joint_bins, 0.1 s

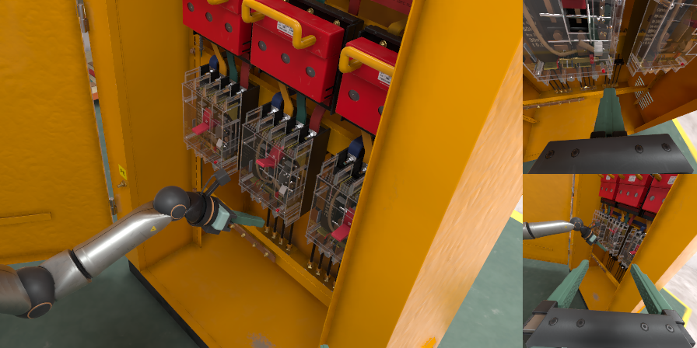R joints -6 33 12 136 -99 55 -42, 414 -156 911, 63 76 -17, 78 -59 21, 80. L joints 31 8 -10 79 -159 53 3, 675 175 749, 80 -24 -54, -17 -97 18, 0. Torso joints 209. Camera 105 -352 1537, 56 52 -64, 72 -69 8

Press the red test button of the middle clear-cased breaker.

128 128 128 128 128 128 128 255 128 128 128 128 128 128 128 0 128
